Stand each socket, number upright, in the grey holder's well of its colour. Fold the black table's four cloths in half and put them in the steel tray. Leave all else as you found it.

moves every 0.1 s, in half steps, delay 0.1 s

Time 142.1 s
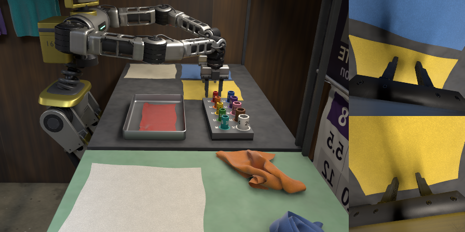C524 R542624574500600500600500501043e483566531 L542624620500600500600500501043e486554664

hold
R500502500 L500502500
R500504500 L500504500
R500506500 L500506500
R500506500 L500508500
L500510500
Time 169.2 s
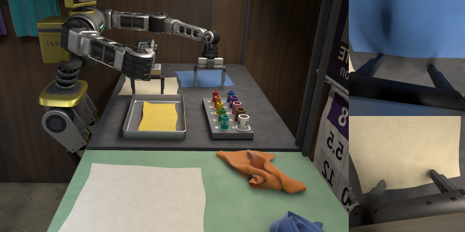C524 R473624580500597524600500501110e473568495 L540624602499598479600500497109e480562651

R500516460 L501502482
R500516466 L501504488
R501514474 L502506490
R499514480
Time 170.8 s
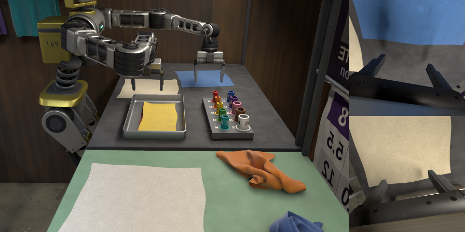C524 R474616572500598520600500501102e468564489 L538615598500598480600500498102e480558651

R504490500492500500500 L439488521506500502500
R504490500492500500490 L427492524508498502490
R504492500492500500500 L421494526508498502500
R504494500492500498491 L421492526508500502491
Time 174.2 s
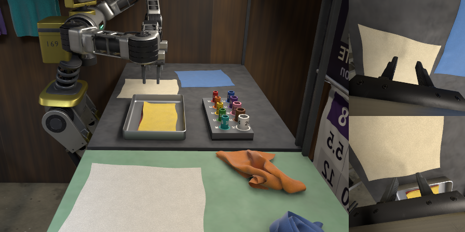C524 R477610572500600498600500501045e478557501 L478610617500600499600500501045e464523681

R490536508 L486538509
R487540511 L489540511500502500500
R487540511500502500500 L489538511
R486536509502502500500 L491534510502502500500e508508494
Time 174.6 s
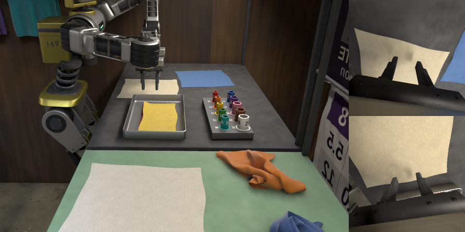C524 R475618574500600499600500500045e478561502 L475618619500600499600500500045e466526681

R490528506 L492526506
R494520504 L494518504
R496512504e502502504 L496512504
Re502494502 L498506502
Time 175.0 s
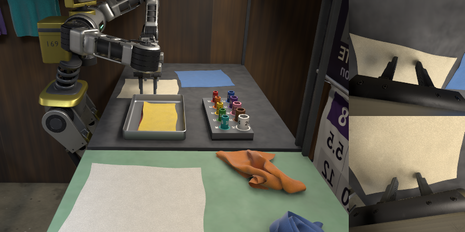C524 R473624575500600500600500499045e479565503 L474624621500600500600500499045e468528680

hold
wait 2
R500502500 L500502500
R500504500 L500504500
R500506500 L500504500
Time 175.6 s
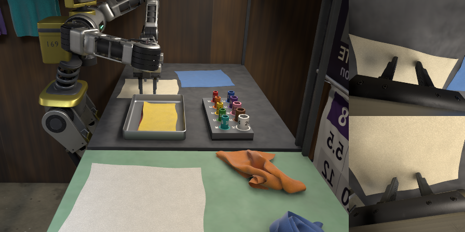C524 R473624575500600500600500499045e479564504 L474624621500600500600500499045e468529680

R500506500 L500504500
R500504500500500500497 L500506500500500500497
R500504500500500500496
L500506500
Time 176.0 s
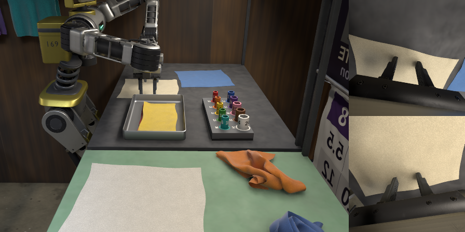C524 R473625575500600500600500499043e479565504 L474625621500600500600500499043e468529680

hold
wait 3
R502504500500500500503 L500504500
hold
R502504500500502500494 L500504500500500500496
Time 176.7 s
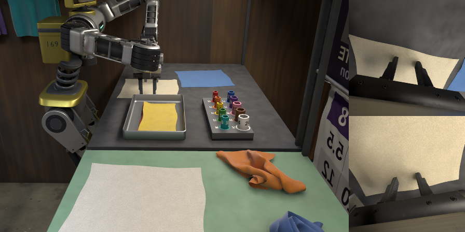C524 R473625575500600500600500499044e479565504 L474625621500600500600500499043e468529680

L500506500
R500504500500500500500
hold
R500504500500500500495 L500504500500500502494
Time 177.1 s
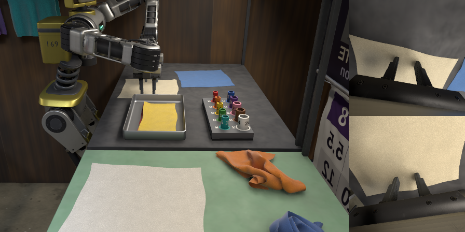C524 R473625575500600500600500499039e479565504 L474625621500600500600500499039e468529680

hold
R502504498500500500494 L500506500500500500494
hold
hold
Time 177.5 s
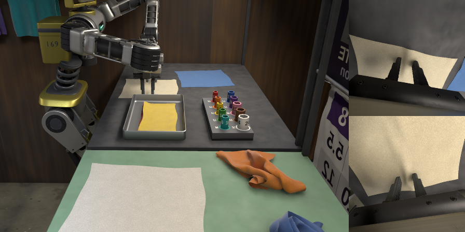C524 R473625575500600500600500499029e479565504 L474625621500600500600500499028e468529680

hold
R500504500500500500495 L500506500500500502495
R500506500
R500506500500500500494 L500506500500500500494
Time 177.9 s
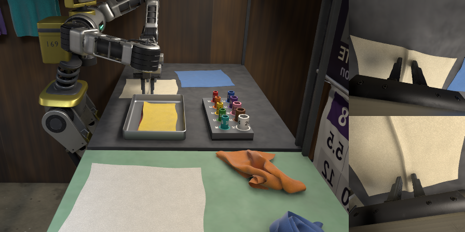C524 R473625575500600500600500499024e479565503 L474625621500600500600500499024e468529680

hold
R502504500498500500494 L498506502500500502494
hold
R502504498500500500495 L498506502500500500495
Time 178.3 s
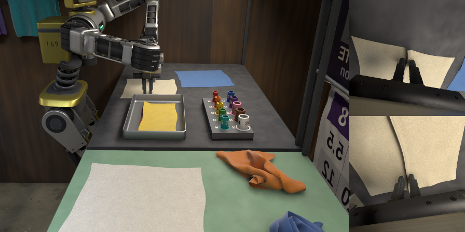C524 R473625575500600499600500499014e479565504 L474625621500600500600500499013e468529680

hold
R500504500500500500495 L498506500500500502495
hold
R500506500
